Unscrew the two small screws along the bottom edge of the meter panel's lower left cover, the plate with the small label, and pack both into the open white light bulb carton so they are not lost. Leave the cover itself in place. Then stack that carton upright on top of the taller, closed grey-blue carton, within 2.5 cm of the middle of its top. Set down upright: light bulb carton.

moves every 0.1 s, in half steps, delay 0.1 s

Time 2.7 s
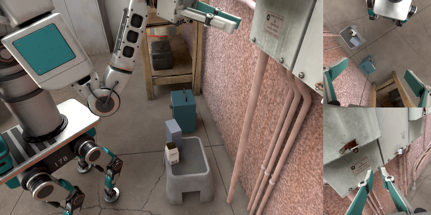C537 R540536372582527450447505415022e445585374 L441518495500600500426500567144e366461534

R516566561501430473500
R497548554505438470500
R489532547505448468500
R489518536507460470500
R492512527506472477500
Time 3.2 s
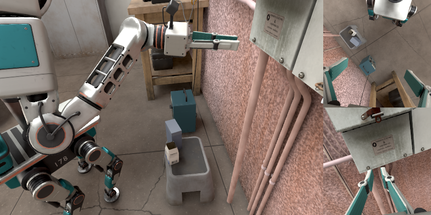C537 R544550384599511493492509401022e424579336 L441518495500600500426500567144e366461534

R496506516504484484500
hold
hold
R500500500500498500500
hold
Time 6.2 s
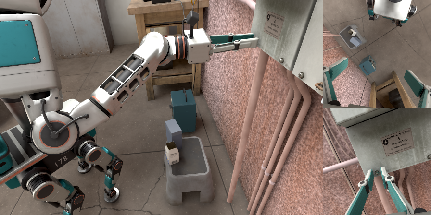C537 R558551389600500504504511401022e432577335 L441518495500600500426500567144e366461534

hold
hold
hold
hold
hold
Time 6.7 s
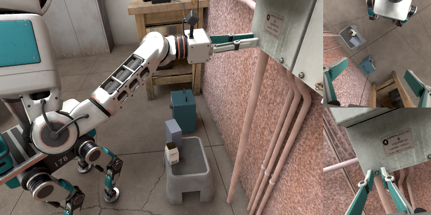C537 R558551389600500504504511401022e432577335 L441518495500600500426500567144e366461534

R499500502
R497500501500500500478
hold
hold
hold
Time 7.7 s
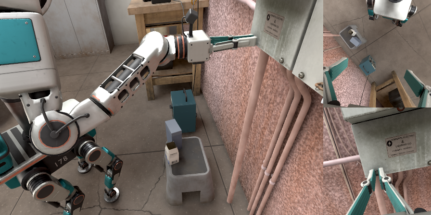C537 R558551389600500504504492400011e434574331 L441518495500600500426500567144e366461534

R500500500363500496500
R500500500361500496500
R500500500361500496500
R500500500361500496500
R500500500363500496500
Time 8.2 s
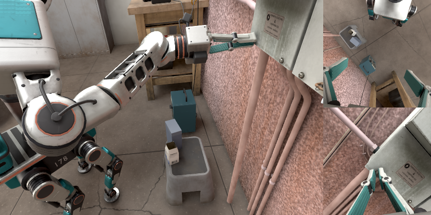C537 R558551389600500504501412452011e447556316 L441518495500600500426500567144e366461534

R500500500363500496500
R500500500363500496500
R500500500361500496500
R500500500361500496500
R500500500361500496500
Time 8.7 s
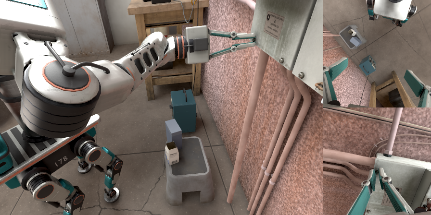C537 R558551389600500504498412548011e461537310 L441518495500600500426500567144e366461534

R500500500363500496500
R500500500369500497510e551422512
R499500502407500498508
R499500502449500498500
hold
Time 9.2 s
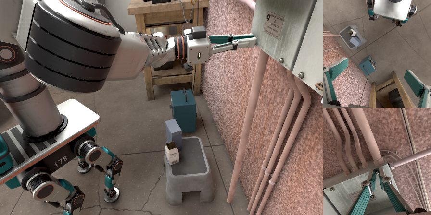C537 R558551389600500504496487599015e471520311 L441518495500600500426500567144e366461534

R500498500504500500500
R500500500546500502500
R500500500590500503500e469548491
R501500498626500506500
R500500500639500504500
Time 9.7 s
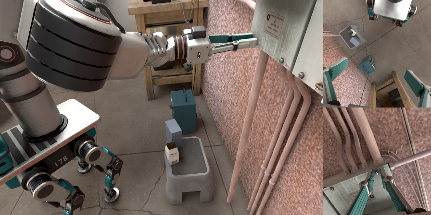C537 R558551389600500504496474596019e470522311 L441518495500600500426500567144e366461534

R498500499641500505500
R497500501642500503500e437594504
R500500500644498504500
R500500500644498504500
R500500500644498504500
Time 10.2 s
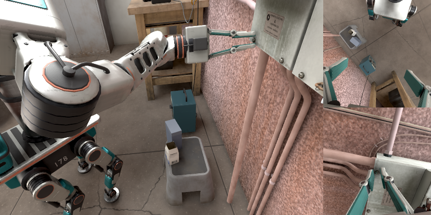C537 R558551389600500504499404529019e458541311 L441518495500600500426500567144e366461534

R500500500642500503500
R500500500642500503500
R500500500644500504500
R500500500644498504500
R500500500644498504500
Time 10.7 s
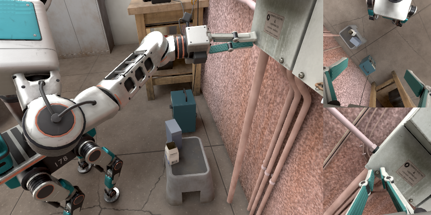C537 R558551389600500504502426433019e444561319 L441518495500600500426500567144e366461534

R500500500641500505500
R498500499641500505500
R497500501641500505500
R498500499644500504500
R500500500644500504500
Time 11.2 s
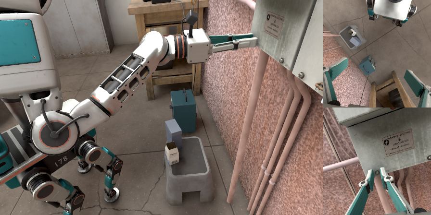C537 R558551389600500504504519402019e431578336 L441518495500600500426500567144e366461534

R500500500635500503500
R500500500595500503500
R500500500551500502500
R500500500517500500500
hold
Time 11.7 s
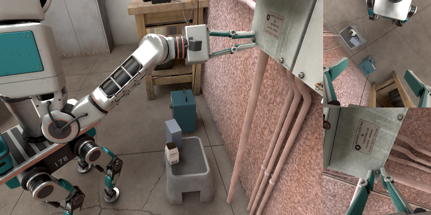C537 R558551389600500504502585448019e423587355 L441518495500600500426500567144e366461534

R500500500
R500500500500500500481
hold
hold
hold
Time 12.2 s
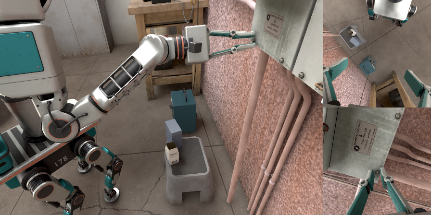C537 R558551389600500504502587450018e422587356 L441518495500600500426500567144e366461534

hold
hold
R500498500491500501500
R500498500454500498500
R500500500410500497500
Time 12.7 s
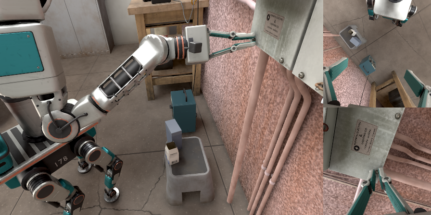C537 R558551389600500504502586449011e422587356 L441518495500600500426500567144e366461534

R500500500374500494500
R500498500361500496500e550444388
R502498501359500495500
R502498501359500495500
R502498501357498494500
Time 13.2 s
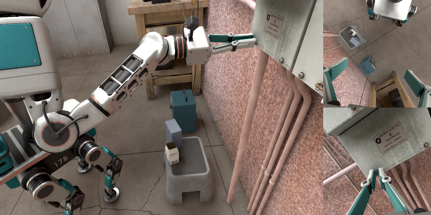C537 R558551389600500504503523403011e430578337 L441518495500600500426500567144e366461534

R502498501357498494500
R502498501357498494500
R502500501357500494500
R501500503357500494500
R501500503356500496500
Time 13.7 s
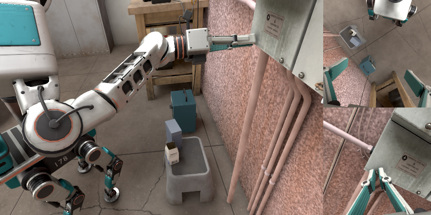C537 R558551389600500504503428430011e444561318 L441518495500600500426500567144e366461534

R501500503358500497500
R501500503358500497500
R499500502358498497500
R499500502356498496500
R497500501356498496500
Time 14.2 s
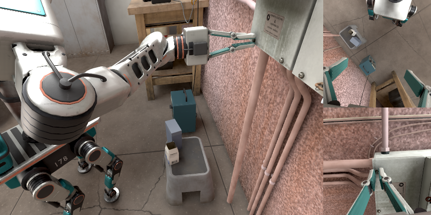C537 R558551389600500503499403525011e458541311 L441518495500600500426500567144e366461534

R497500501356500496500
R496500500356500496500e562408512
R495502502365500495500
R495502502403500496500
hold
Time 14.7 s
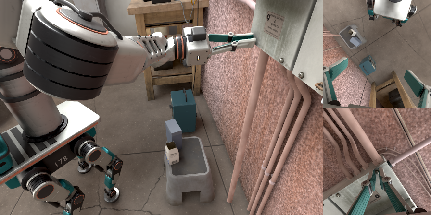C537 R558551389600499504496472596011e470521311 L441519495500600500426500567144e366461534

R496502500482500502500
hold
hold
hold
R497502501502500501510
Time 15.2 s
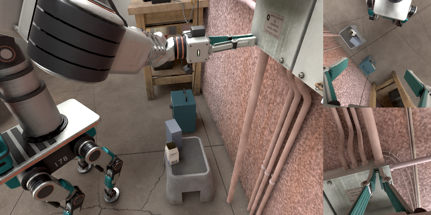C537 R558551389600500504496495600011e473518312 L441518495500600500426500567144e366461534

R497502501510500502508
R497502501548500503500
R503500499592500504500
R503500499626500504500e454570487
R503500499639500504500
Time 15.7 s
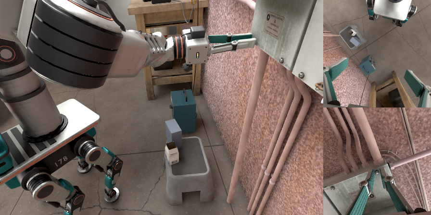C537 R557551389600500504496474597019e471521311 L441518495500600500426500567144e366461534

R500500500641498505500
R500500500641498505500
R500500500644498504500
R500500500644500504500e436596519
R500500500644500504500
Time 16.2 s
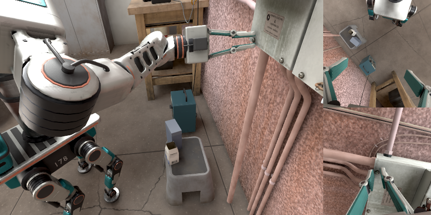C537 R558551389600500504499404529019e458540310 L441518495500600500426500567144e366461534

R500500500642500503500
R500500500642500503500
R500500500644500504500
R500500500644498504500
R500500500644498504500
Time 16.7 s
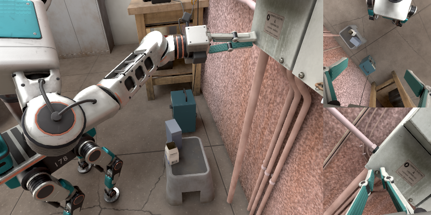C537 R558551389600500503502426433019e445560318 L441518495500600500426500567144e366461534

R500500500642498503500
R500500500641500505500
R500500500641500505500
R500500500643500506500
R497500501644500504500
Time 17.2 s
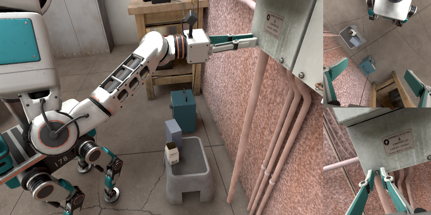C537 R558551389600500504504519402019e431577334 L441518495500600500426500567144e366461534

R498500499635500503500
R499500502597500502500
R500500500
hold
hold
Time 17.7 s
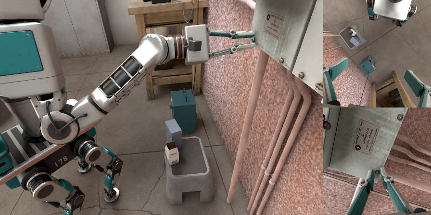C537 R558551389600500504503586449019e423586354 L441518495500600500426500567144e366461534

hold
R500500500500500500481
hold
hold
hold
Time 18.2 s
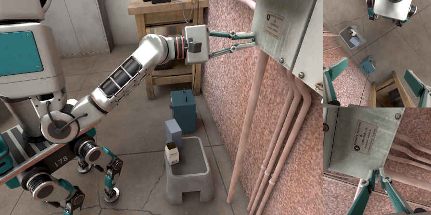C537 R558551389600500504502586450011e423587354 L441518495500600500426500567144e366461534

R502500501492500499500
R500500500454500498500
R500500500410500497500
R500500500375500497500
R500500500361500496500
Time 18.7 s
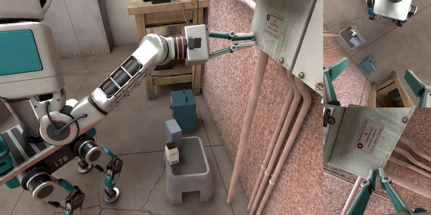C537 R558551389600500504503574433011e424585349 L441518495500600500426500567144e366461534

R502500501357500494500e557432391
R502500501357500494500
R502500501359500495500
R502498501358500497500
R502500501356500496500
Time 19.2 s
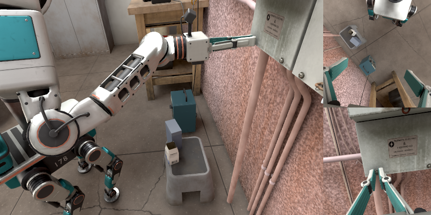C537 R558551389600500504503482402011e436571327 L441518495500600500426500567144e366461534

R502500501356498496500
R502500501357498494500
R501500503358498497500
R501500503359500495500
R501500503358500497500
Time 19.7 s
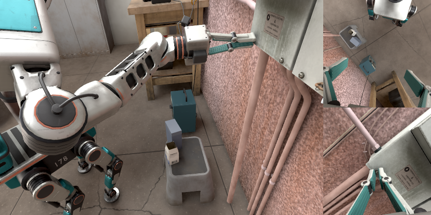C537 R558551389600499504501406465011e450552314 L441518495500600500426500567144e366461534

R501500503356500496500
R501500503356500496500
R501500503356500496500
R501500503358498497500e563402504
R502500501358500497500
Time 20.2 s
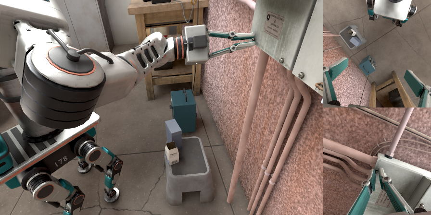C537 R557551389600499504497422562011e464532310 L441518495500600500426500567144e366461534

R501500503365500497510
R499500502403500498508
R499502502447500500500
R500500500
R501500498504500500500
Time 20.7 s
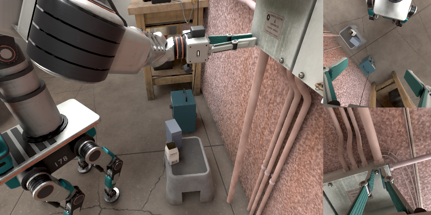C537 R557551390600500504496493600020e473518312 L441518495500600500426500567144e366461534

R501500498546500502500
R500500500590500503500e472544490
R500500500626500506500
R500500500639500504500
R500500500644500504500e442588496
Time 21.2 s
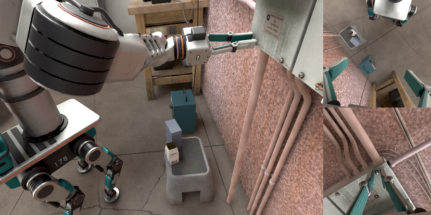C537 R557551389600500504497456590019e469523310 L441518495500600500426500567144e366461534

R500500500644500504500
R500500500644498504500
R500502500642498503500
R500500500642498503500
R500500500641500505500
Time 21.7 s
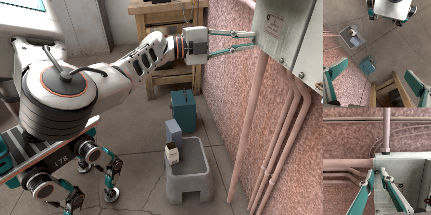C537 R558551389600500504500400509019e456543311 L441518495500600500426500567144e366461534

R500500500643500506500
R500500500644500504500
R500500500644500504500
R500500500642500503500
R498500499642498503500
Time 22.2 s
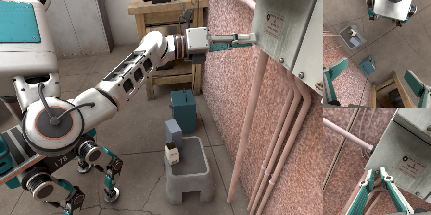C537 R558551389600500504503441419019e442563320 L441518495500600500426500567144e366461534

R498498499642500503500
R498500499644500504500
R499500502644500504500
R499500502644500504500
R500500500635500505500
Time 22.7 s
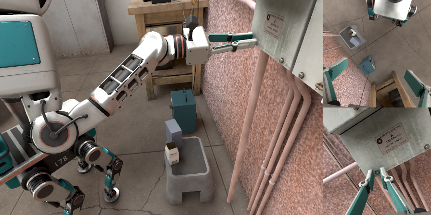C537 R557551389600500504504540408019e429579338 L441518495500600500426500567144e366461534

R500500500595500503500
R500500500551500502500
R500500500517500500500
hold
hold
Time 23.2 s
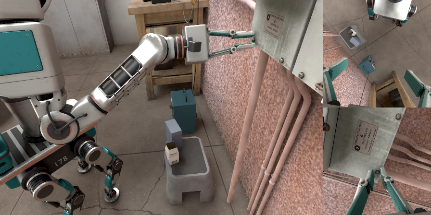C537 R557551389600500504502586449019e423586353 L441518495500600500426500567144e366461534

hold
R500500500500500500481
hold
hold
R500500500
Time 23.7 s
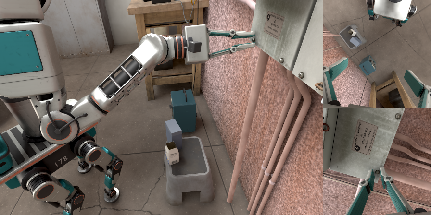C537 R557551389600500504502586450012e423586353 L441518495500600500426500567144e366461534

hold
hold
R500500500475500499500
R500500500430500498500
R500500500389500495500
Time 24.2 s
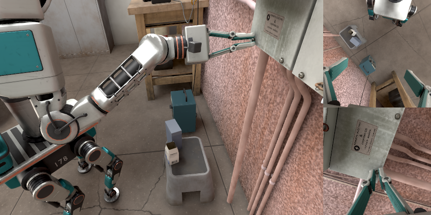C537 R558551389600500504502585448011e423586353 L441518495500600500426500567144e366461534

R500500500365500495500
R500500500359500495500
R500500500359500495500
R500500500359498495500
R500500500358498497500
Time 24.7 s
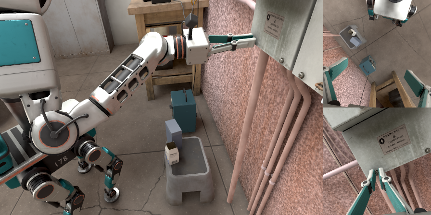C537 R557551389600500503503513401011e433575332 L441518495500600500426500567144e366461534

R500500500356500496500
R499500502356500496500
R499500502357500494500
R499500502358498497500
R499500502358498497500
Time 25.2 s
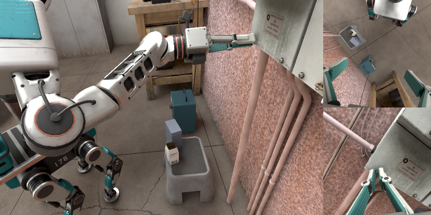C537 R557551389600500503502421438011e447556316 L441518495500600500426500567144e366461534

R499500502358498497500
R501500503357500494500
R501500503357500494500
R501500503356500496500
R501500503358500497500
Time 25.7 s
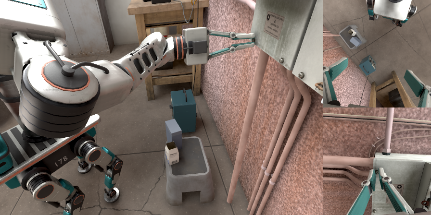C537 R557551389600499503498407536011e461537310 L441518495500600500426500567144e366461534

R499500502358500497500e559408507
R499500502358500497500
R499500502382500497510
R499502502426500498508
hold
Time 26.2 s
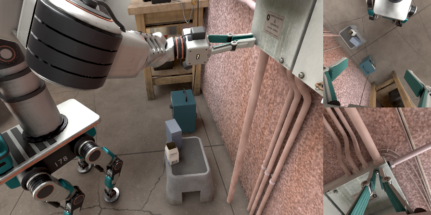C537 R557551389600499504496480598011e472519311 L441519495500600500426500567144e366461534

R499500502491500501500
R500498500
hold
R501500498525500501500
R502500501570500502500e480530491
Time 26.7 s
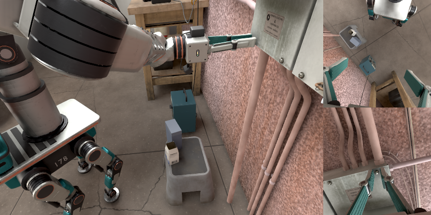C537 R557551389600500504496495600019e473517312 L441518495500600500426500567144e366461534

R500500500611500505500
R500500500635500505500e454568485
R500500500641500505500
R500500500642498503500
R500500500642498503500
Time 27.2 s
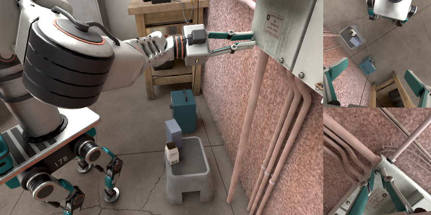C537 R557551389600500503498431572019e467528310 L441518495500600500426500567144e366461534

R498500499644498504500
R500500500644500504500
R500500500643500506500
R500500500643500506500e434592533
R500500500642498503500
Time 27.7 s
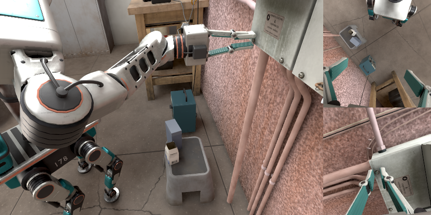C537 R557551389600500503501402478019e453548312 L441518495500600500426500567144e366461534

R500500500642500503500
R500502500642500503500
R500500500644500504500
R498500499644500504500
R498500499644500504500
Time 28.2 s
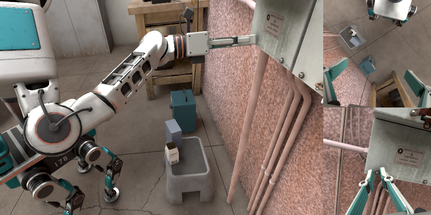C537 R557551389600500504504469405019e439567323 L441518495500600500426500567144e366461534

R500500500642500503500
R500500500642500503500
R500500500642500503500
R499500502618500503500
R499500502574500502500
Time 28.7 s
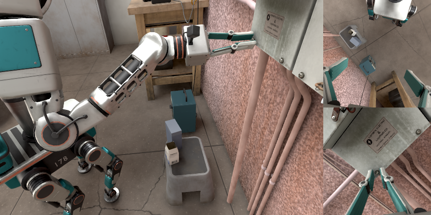C537 R557551389600500504503566425019e426583344 L441518495500600500426500567144e366461534

hold
hold
hold
hold
R500500500500500500481
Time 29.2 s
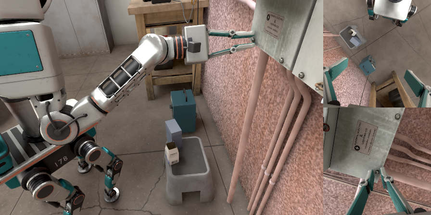C537 R557551389600500504502586450019e423586352 L441518495500600500426500567144e366461534

hold
hold
hold
R500498500475500499500
R500498500430500498500
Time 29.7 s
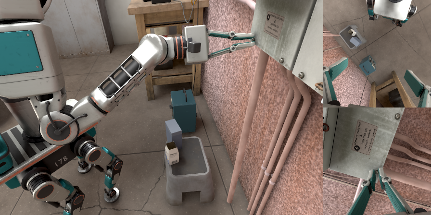C537 R557551389600500504502586450011e423586352 L441518495500600500426500567144e366461534

R500498500391500496500
R500498500367500496500
R500498500359500495500
R500498500357498494500
R500498500357498494500
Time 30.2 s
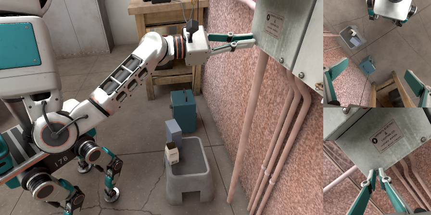C537 R557551389600500503503533406011e431578335 L441518495500600500426500567144e366461534

R500498500357498494500
R502498501357500494500
R501498503357500494500
R501498503358500497500
R501498503358500497500
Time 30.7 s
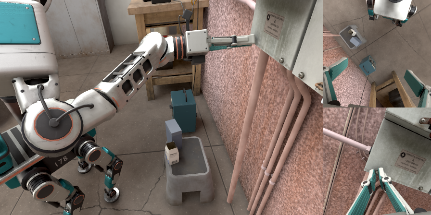C537 R557551389600500503502436423011e444560318 L441518495500600500426500567144e366461534

R501500503358498497500
R501500503357498494500
R501500503356498496500
R501500503356500496500
R501500503358500497500e567400497
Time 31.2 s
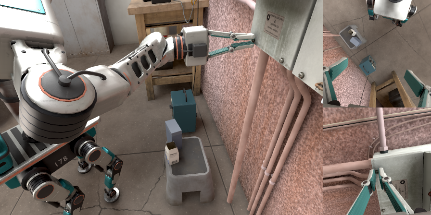C537 R557551389600499504499401516011e458540310 L441518495500600500426500567144e366461534

R501500503358500497500
R499500502358498497500
R499502502356500496500
R497502501382500497500
R496502500426500498500
